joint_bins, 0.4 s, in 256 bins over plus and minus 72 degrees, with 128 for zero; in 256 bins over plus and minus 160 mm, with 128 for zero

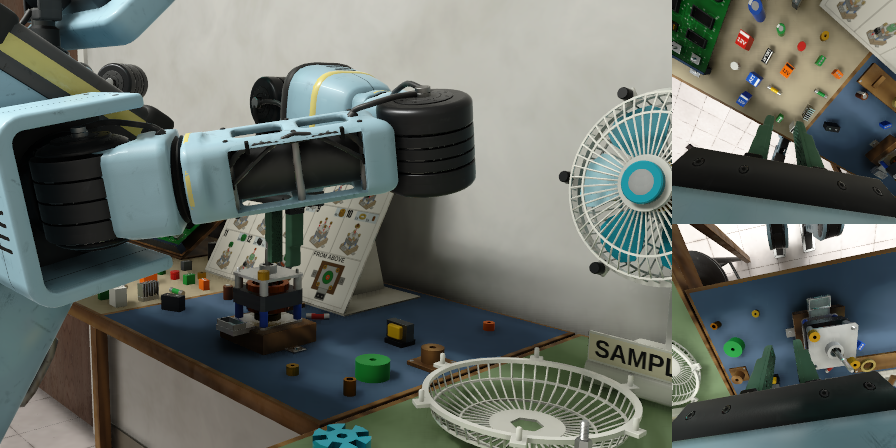R joints 131 39 -85 124 -78 95 82, 401 -138 146, 0 0 -100, -6 100 0, 27. L joints 132 71 -82 124 -76 103 -105, 403 332 171, 0 0 -100, 35 -94 0, 29. Torso joints 341. Base. Camera -249 -971 371, 66 73 -17, 75 -66 1

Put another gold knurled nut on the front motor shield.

116 147 121 145 113 121 58 62 128 128 128 128 128 128 128 66 127 128 128 128
